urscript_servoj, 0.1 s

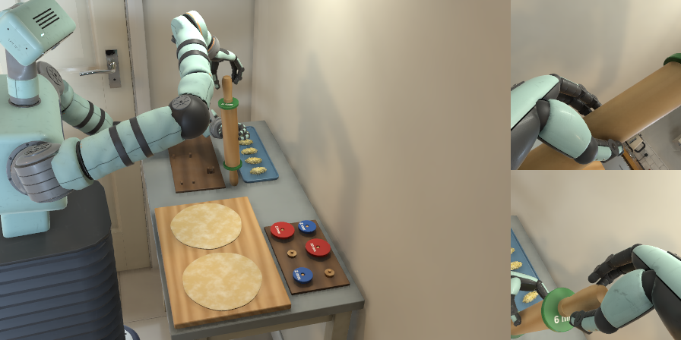R joints 110 32 -61 85 101 -104 93, 528 60 350, 9 2 -100, 96 28 9, 39, tips 13 13 105, 18 65 105, 4 65 105. L joints 40 18 -5 69 144 -77 32, 548 69 179, -42 -87 26, -91 42 -7, 39, tips 15 -13 105, 18 -64 105, 3 -64 106. Torso joints 260. Base. Camera 139 -1233 979, 29 78 -56, 94 -33 3
servoj([1.9183, 0.5569, -1.0684, 1.4884, 1.7630, -1.8079, 1.6243]) # right
rq_move(132) # right
set_thumb([0.013, 0.013, 0.105]) # right
set_index([0.018, 0.065, 0.105]) # right
set_middle([0.004, 0.065, 0.105]) # right
servoj([0.6956, 0.3059, -0.0957, 1.2058, 2.5087, -1.3511, 0.5668]) # left
rq_move(133) # left
set_thumb([0.015, -0.013, 0.105]) # left
set_index([0.018, -0.064, 0.105]) # left
set_middle([0.003, -0.064, 0.106]) # left
set_torso([0.260])
set_base([0.000, 0.000, 0.0000])

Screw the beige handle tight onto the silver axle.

servoj([1.7847, 0.5719, -0.9000, 1.4732, 1.7888, -1.6586, 1.0517]) # right
set_thumb([0.013, 0.013, 0.104]) # right
servoj([0.6947, 0.3072, -0.0967, 1.2025, 2.5077, -1.3521, 0.5680]) # left
rq_move(180) # left
set_thumb([0.015, -0.038, 0.098]) # left
set_index([0.017, -0.050, 0.102]) # left
set_middle([0.003, -0.055, 0.103]) # left
set_base([0.000, 0.000, -0.0001])
